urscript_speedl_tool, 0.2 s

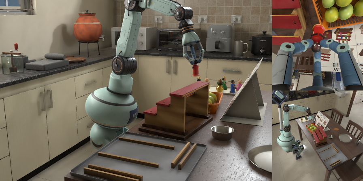R 300 242 1615, 23 93 -27, 90 -10 42, 18, tips 0 -20 146, 13 7 146, -14 8 146. Base. Camera 1261, 0 24 97, 100 1 0

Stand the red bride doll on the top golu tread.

speedl(in_tool([-0.182, -0.153, -0.030, -0.02, 0.03, -0.20]), a=5)
rq_move(249)
set_thumb([0.000, 0.000, 0.000])
set_index([0.000, 0.000, 0.000])
set_middle([0.000, 0.000, 0.000])
set_base([0.000, 0.000, 0.00])
